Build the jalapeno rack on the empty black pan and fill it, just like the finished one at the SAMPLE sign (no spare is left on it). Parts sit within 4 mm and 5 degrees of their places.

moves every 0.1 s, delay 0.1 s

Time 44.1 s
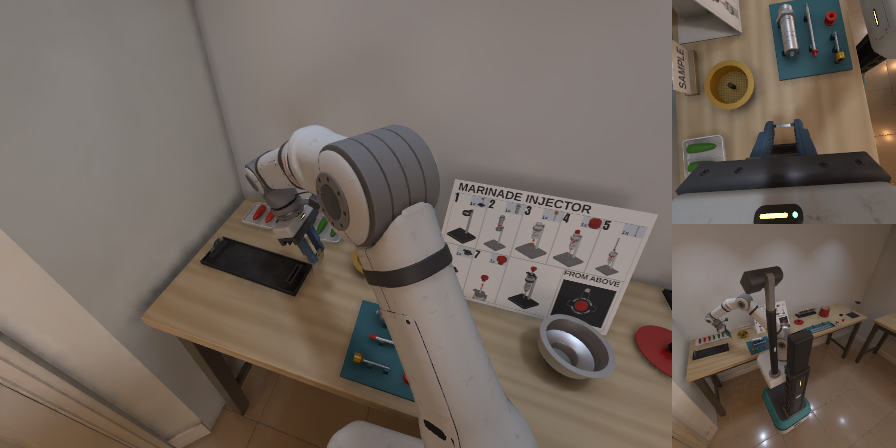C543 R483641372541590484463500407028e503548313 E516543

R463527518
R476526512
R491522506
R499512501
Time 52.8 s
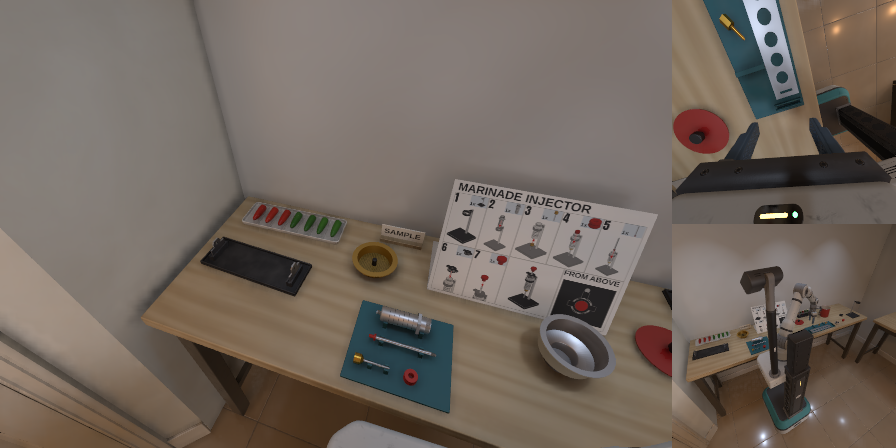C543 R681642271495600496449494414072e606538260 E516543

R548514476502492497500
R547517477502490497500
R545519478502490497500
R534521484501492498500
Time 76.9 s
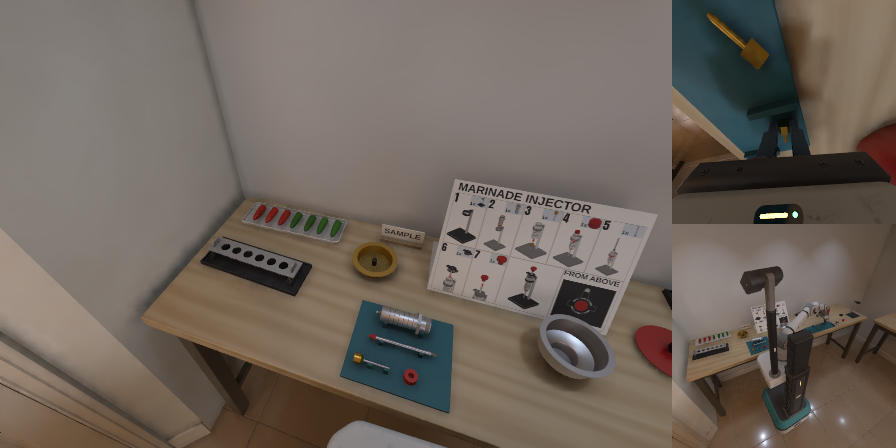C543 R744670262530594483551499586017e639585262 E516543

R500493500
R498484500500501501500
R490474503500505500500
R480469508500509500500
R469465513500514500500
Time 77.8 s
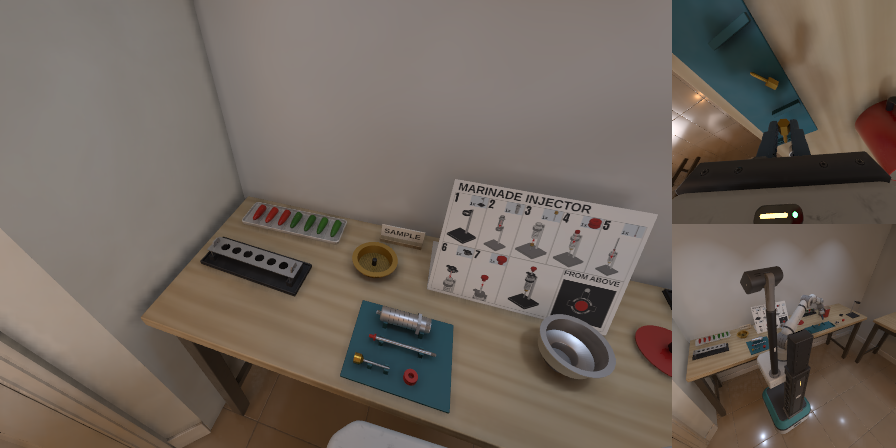C543 R725649269523594475575499566017e624558268 E516543

R454481519500517501500
R452486520500517501500
R450491520500517500500
R448496521500516500500
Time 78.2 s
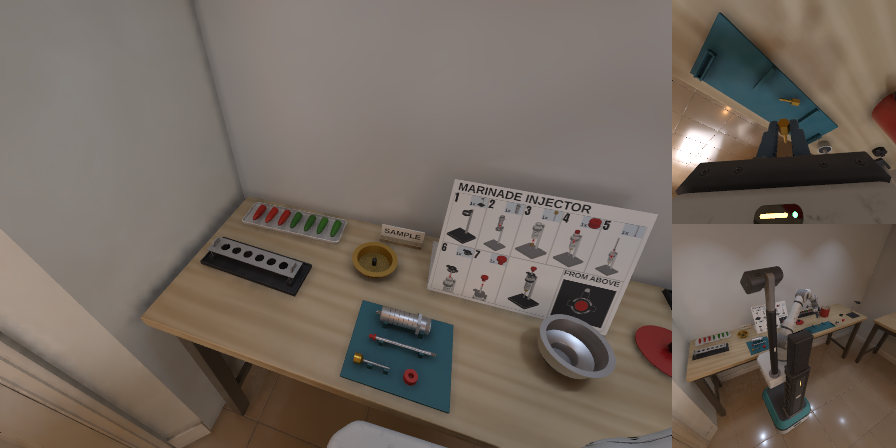C543 R705641277516594470589499545017e612545272 E516543

R447499522500515501500
R447500522500515501500
R447500522500515501500
R447500522500516501500
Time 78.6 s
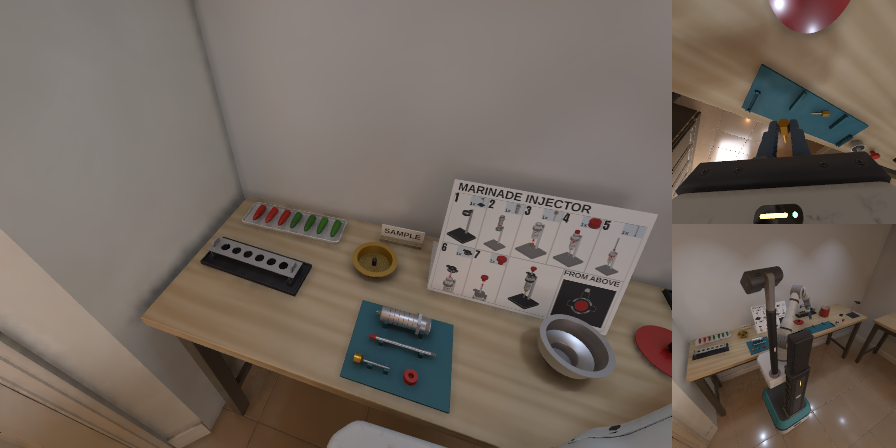C543 R682640286509594467597499524017e601537276 E516543

R447501523500516501500
R447501523501515501500
R447500523501515501500
R447500523500515501500
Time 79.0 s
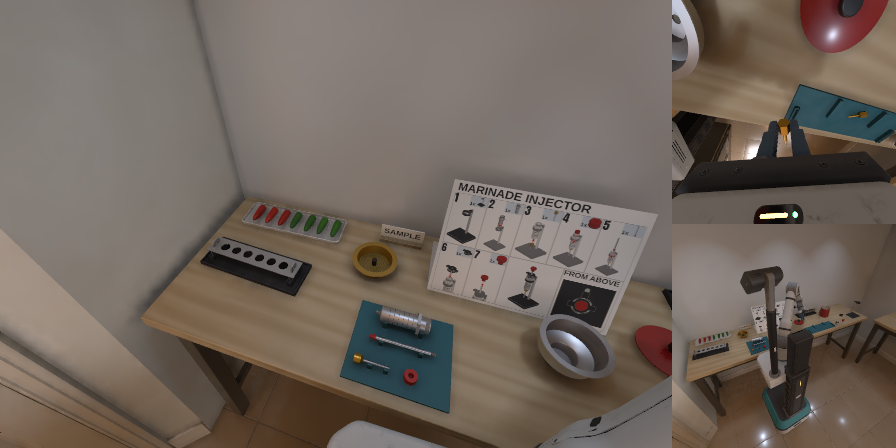C543 R659640296501594466600499502017e590531278 E516543

R447500523500515501500
R447500523500516501500
R447500523501516501500
R447501524501515501500
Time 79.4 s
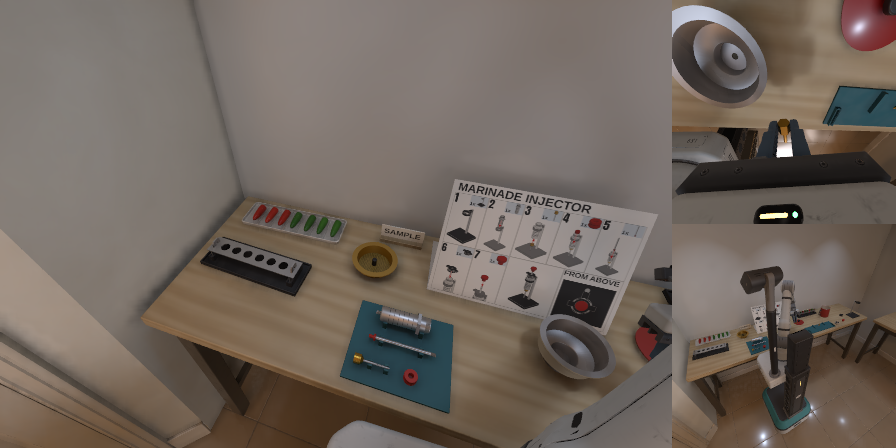C543 R636640305493594467598499479017e581527280 E516543

R447501524500515501500
R447500524500515501500
R447500524501516501500
R447500524501516501500
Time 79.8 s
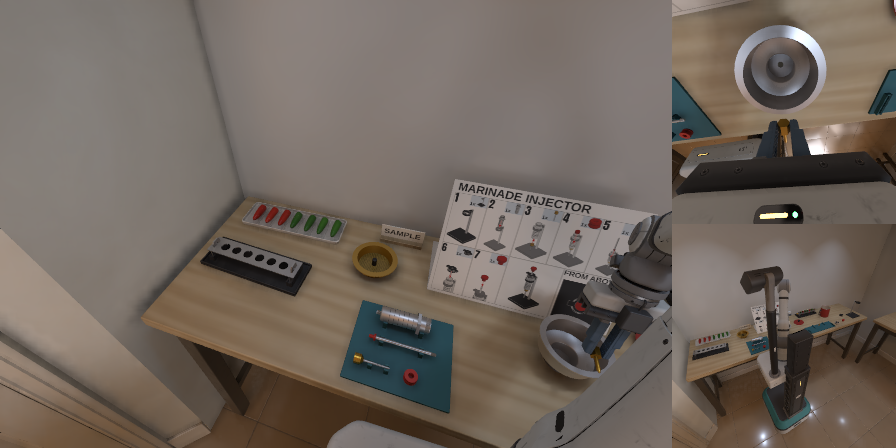C543 R613640315486594469591499458017e572524281 E516543

R447500524501515501500
R447500524500515501500
R447500524500516501500
R447500524501516501500
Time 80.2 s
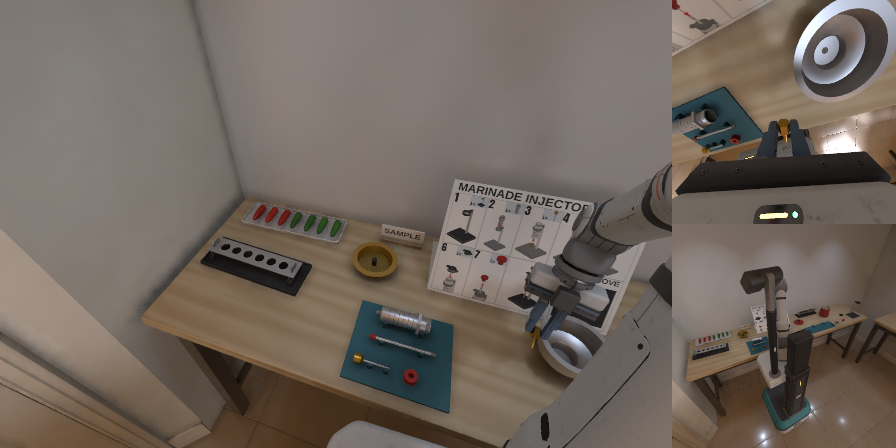C543 R591640325480594473579499438017e564523283 E516543

R447499525501515501500
R447499525501515501500
R447500525500515501500
R447500525500516501500
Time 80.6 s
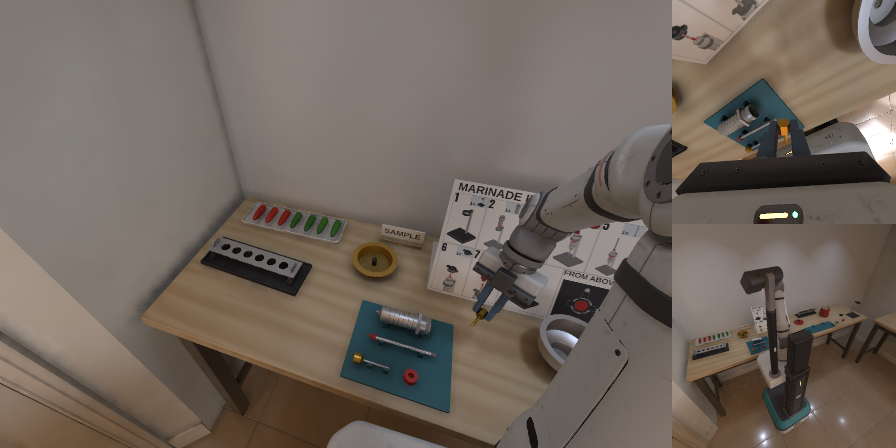C543 R568640335474594479563500422017e556522284 E516543

R447500525501516501500
R447500525501515501500
R447499525501515501500
R448499526501515501500
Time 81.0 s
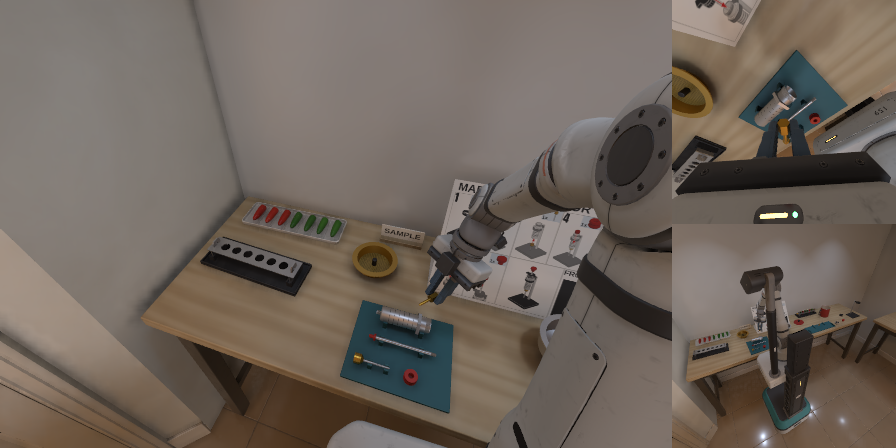C543 R545640345470594485544500410017e550522286 E516543

R448500525501516501500
R447501524500516501500
R448501525500516501500
R450504525501516501500
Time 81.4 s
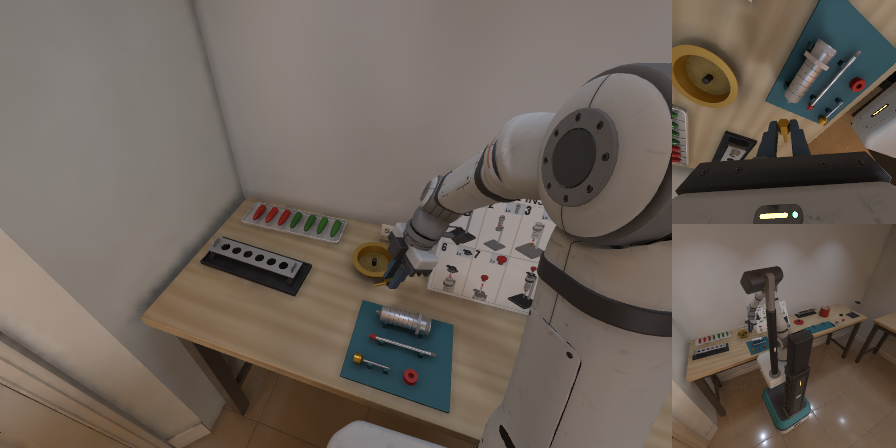C543 R523641354468594492522500402017e543524290 E516543

R452507524501517501500
R454509523501517501500
R455512522501518500500
R457515521500519500500
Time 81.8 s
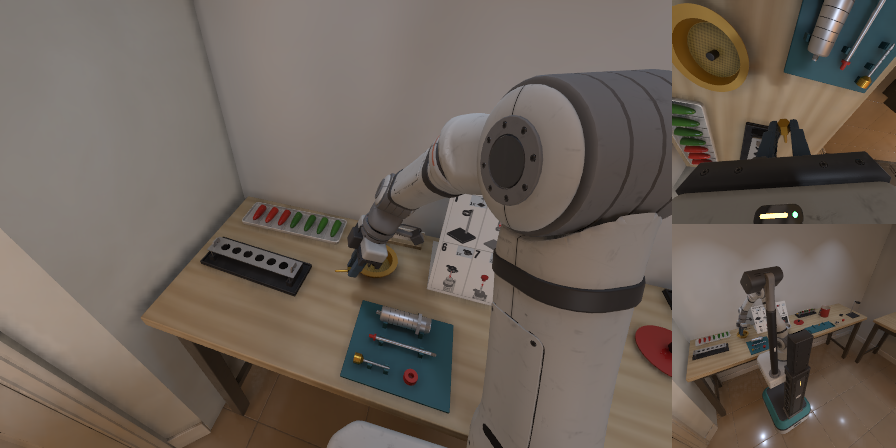C543 R503644364467594501497500400017e535527296 E516543

R459517521500519501500
R461519520501518501500
R464519518501517501500
R476520512501511501500
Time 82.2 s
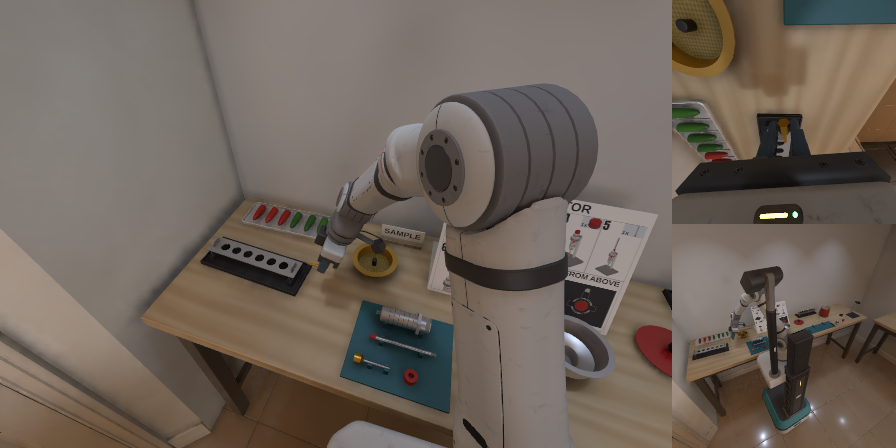C543 R486652372468594510470500405017e526532303 E516543

R490520506501505500500
R498512502
R500504501
hold
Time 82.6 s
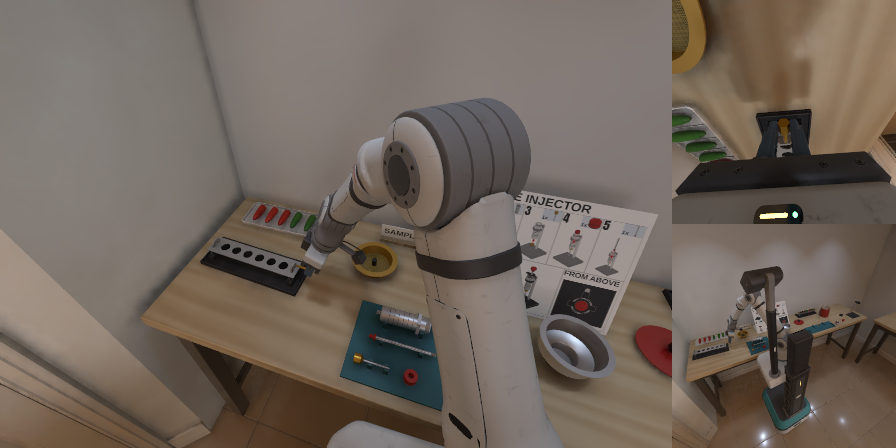C543 R481658374469594513463501407017e523535307 E516543

hold
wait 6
R500501500
R499503500
R499505500
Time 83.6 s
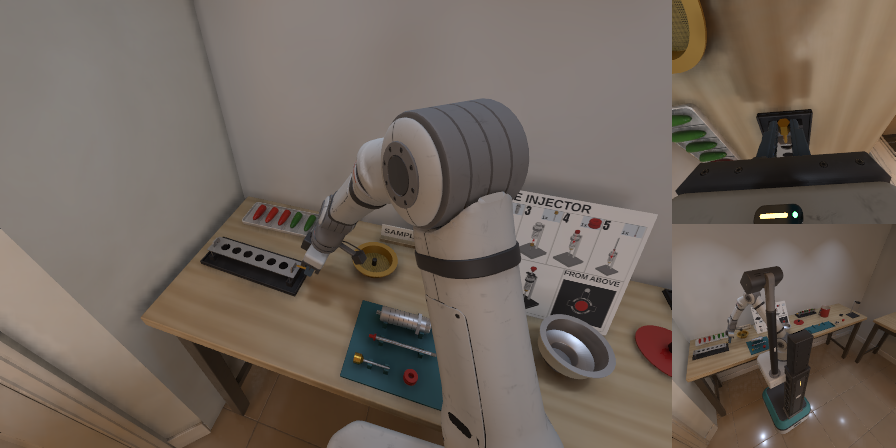C543 R481658374469594513463501407017e523535307 E516543

R499505500499500501500
R499505500
R499506501
R498505501
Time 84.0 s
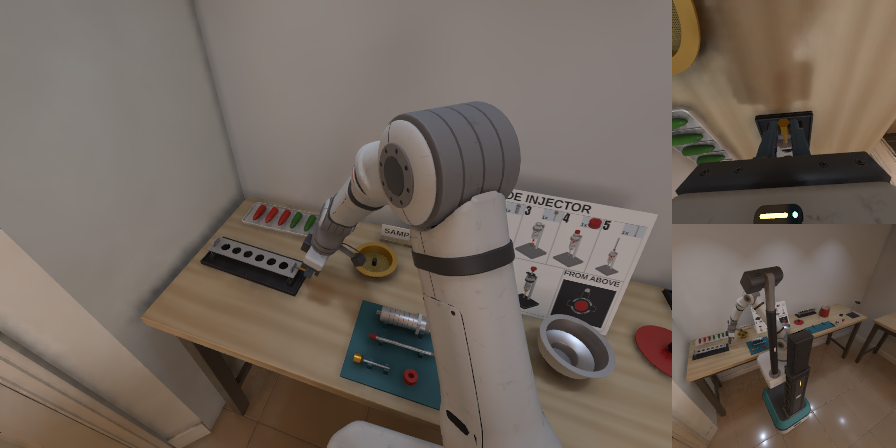C543 R481661374468594512463500407017e522537309 E516543

R497503501
R496502502
R495501502
R495500502
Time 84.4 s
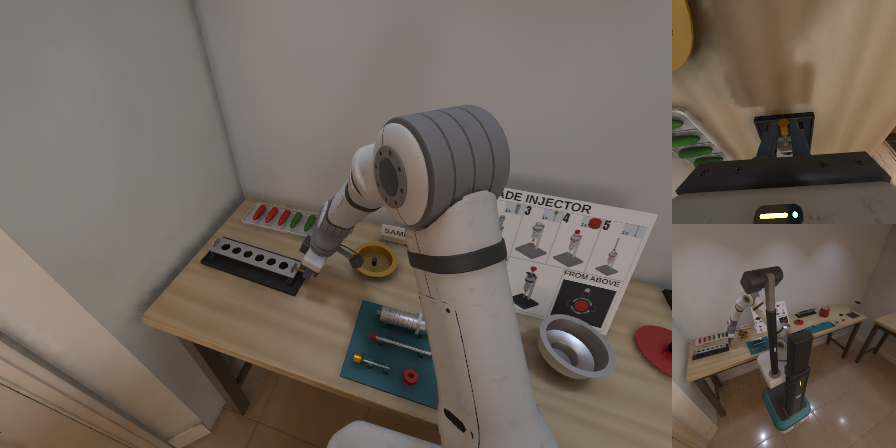C543 R479662375468594512463500407017e521538310 E516543

R495500501
R495500501
R494500502
R495500502
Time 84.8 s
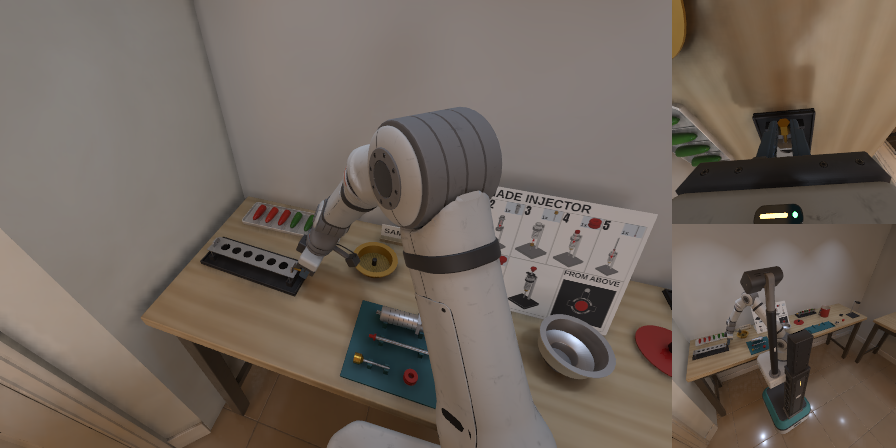C543 R477662376468594512463500407017e520539311 E516543

R496500502
R497500501
R498500501
R499500500
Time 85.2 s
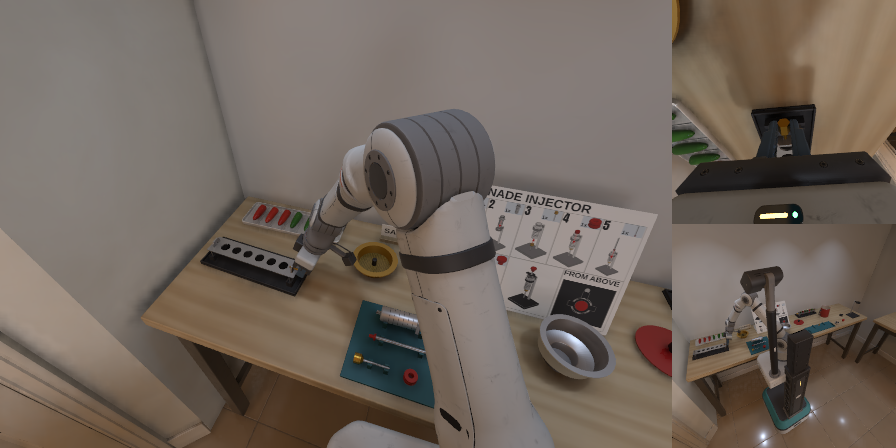C543 R476662377468594512463500407017e519539311 E516543

R499500500
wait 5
R500499500
hold
hold
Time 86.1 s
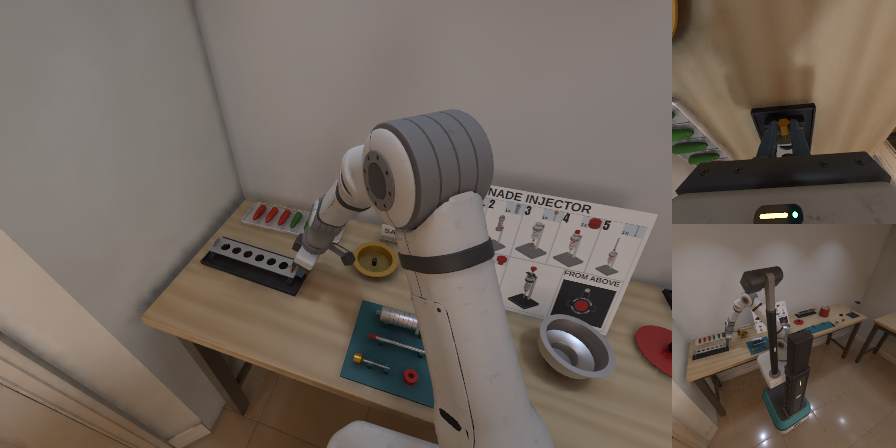C543 R475662377468594512463500407017e519539311 E516543

hold
hold
hold
R500500500500500500510
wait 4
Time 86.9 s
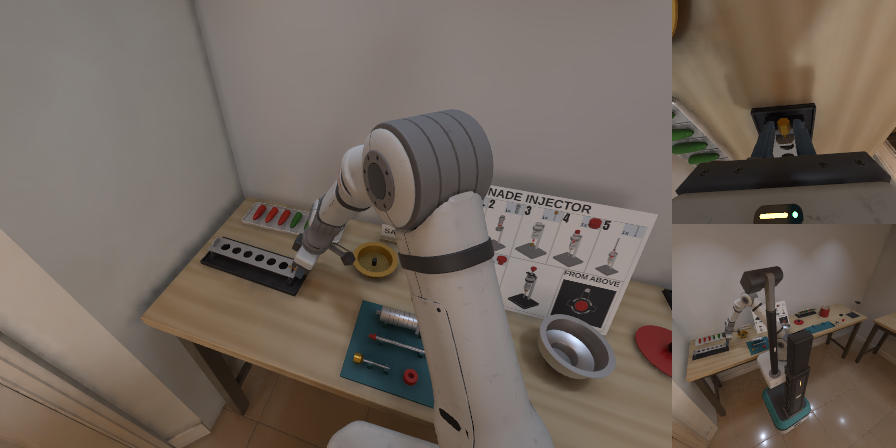C543 R475662377468594512463500407027e519539311 E516543

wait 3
R501490499
R504480498500499500507
R518474492500498498500
R532473485500497496500
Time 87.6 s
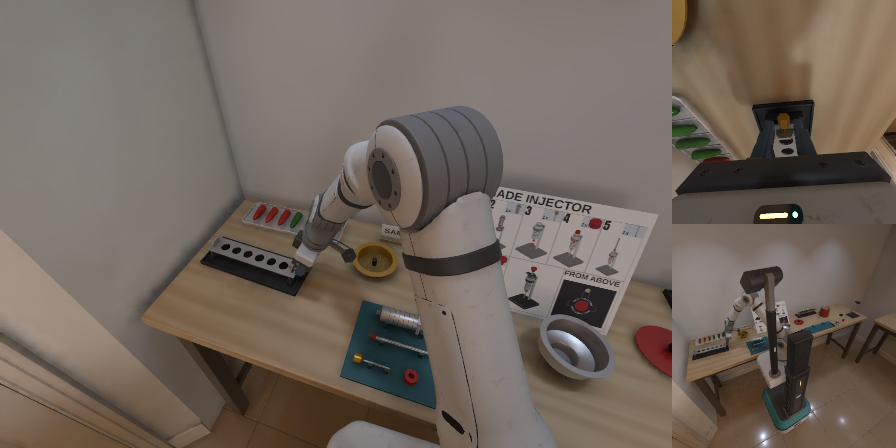C543 R477657376468594512464500407034e522535306 E516543

R541474481500496495500
R546476479499496495500
R548480479499495495500
R550484479499495494500
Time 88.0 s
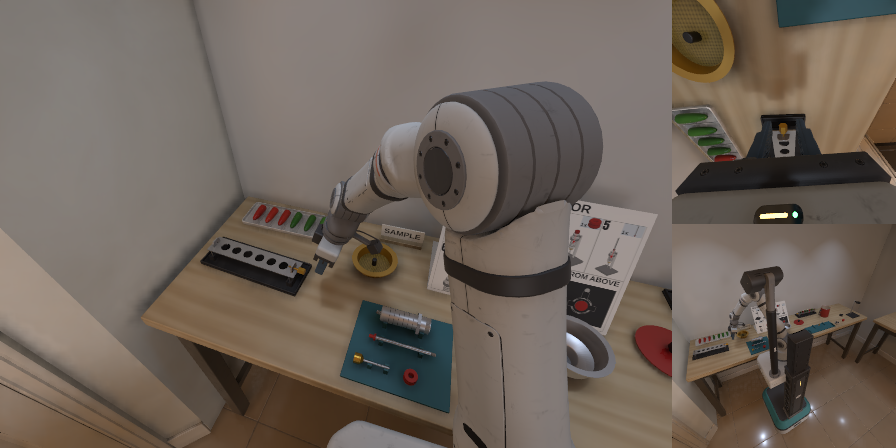C543 R495646368474596510470502405034e532526294 E516543

R550488478500496494500
R551492477500497495500
R552496477499496496500
R553499477499496496500
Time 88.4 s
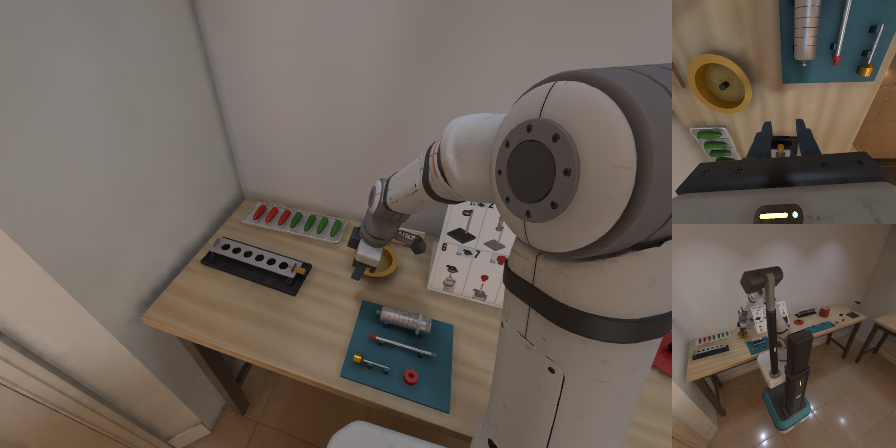C543 R517641359480598509475504403034e540521284 E516543

R553501477499497495500
R553501476499497495500
R553501477500497495500
R553501477500497495500
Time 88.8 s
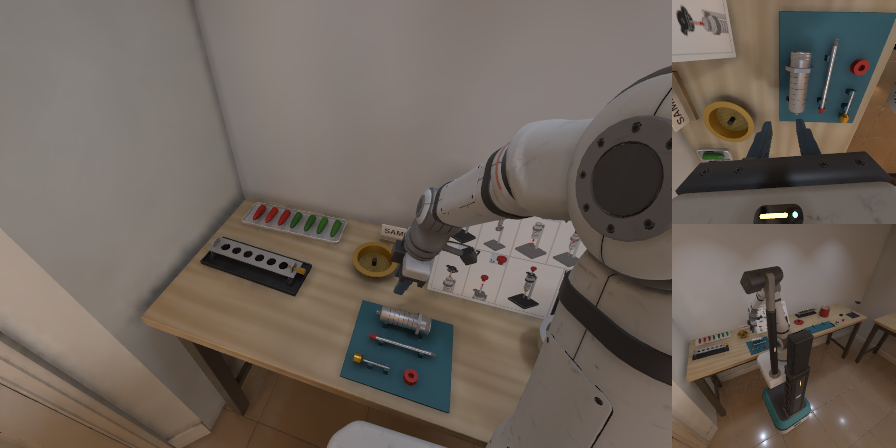C543 R539641349485599507481504402034e546519276 E516543

R553500477499496495500
R553500477499496496500
R553500477499497496500
R553501476499497495500
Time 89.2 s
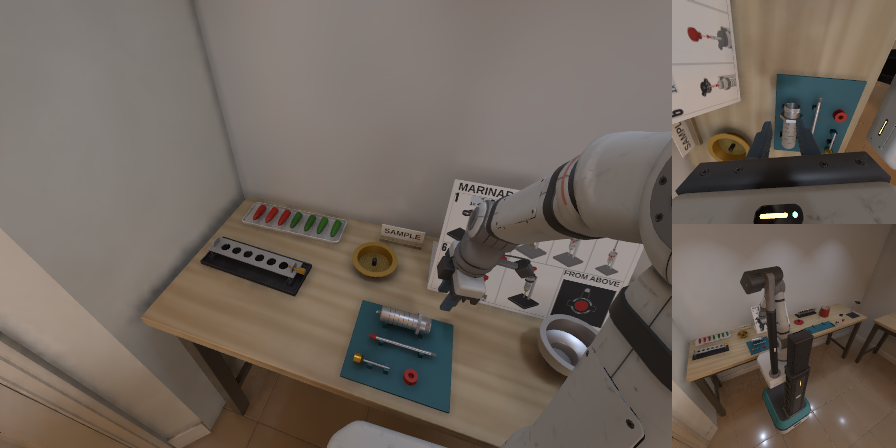C543 R562641339491599506486505401034e550518270 E516543

R553501477500497495500
R554500478500497495500
R554500477499496495500
R554500477499496495500
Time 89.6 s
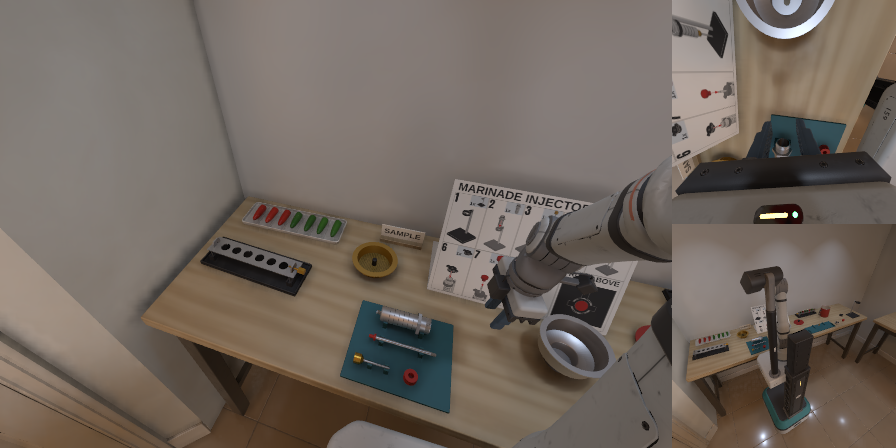C543 R585641329496600506491506401034e554518267 E516543

R554500477500497495500
R554500477500497495500
R553501477499497495500
R554501477499497495500
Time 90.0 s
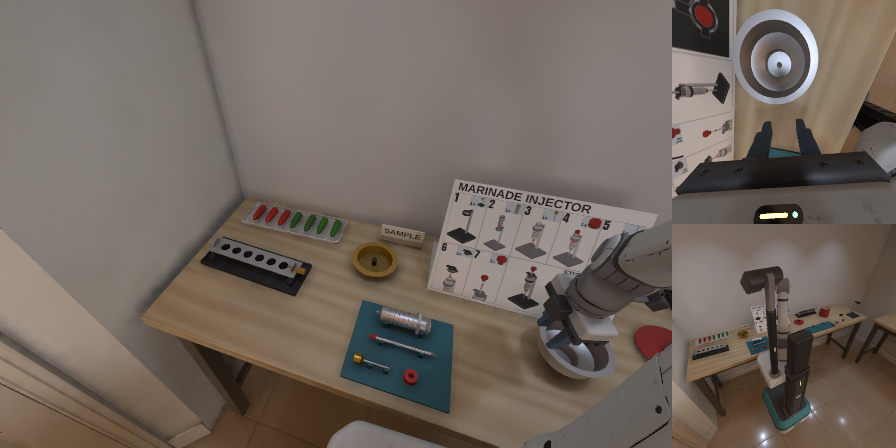C543 R607641319502600506496506400034e560518267 E516543

R554500477499496495500
R554500477499496496500
R554500478499497496500
R554500478500497495500
